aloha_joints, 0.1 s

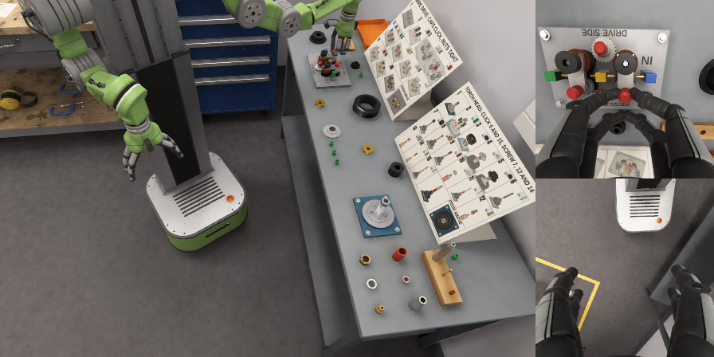R joints -9 -64 81 99 111 159 30, 300 -160 966, 0 0 -100, 0 100 0, 126, tips 18 -74 147, 18 74 147, -18 74 147, -18 -74 147. L joints 88 32 16 52 45 -129 -68, 96 728 870, -3 -6 -100, -89 45 0, 9, tips 19 12 145, 18 -13 146, -18 -5 145, -18 5 145. Torso joints 751. Base. Camera 953 -222 1761, -45 32 -83, 55 83 2
[1.529, 0.552, 0.277, 0.911, 0.783, -2.252, -1.195, 0.07, 0.019, 0.012, 0.145, 0.018, -0.013, 0.146, -0.018, -0.005, 0.145, -0.018, 0.005, 0.145, -0.158, -1.112, 1.414, 1.734, 1.932, 2.769, 0.519, 1.00, 0.018, -0.074, 0.147, 0.018, 0.074, 0.147, -0.018, 0.074, 0.147, -0.018, -0.074, 0.147, 0.751, 0.000, 0.000, 0.000]

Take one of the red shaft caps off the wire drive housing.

[1.536, 0.505, 0.299, 0.971, 0.790, -2.229, -1.213, 0.00, 0.019, -0.017, 0.128, 0.018, 0.029, 0.117, -0.018, 0.034, 0.114, -0.018, -0.034, 0.114, -0.162, -1.111, 1.413, 1.733, 1.931, 2.770, 0.521, 1.00, 0.018, -0.074, 0.147, 0.018, 0.074, 0.147, -0.018, 0.074, 0.147, -0.018, -0.074, 0.147, 0.751, 0.000, 0.000, 0.000]
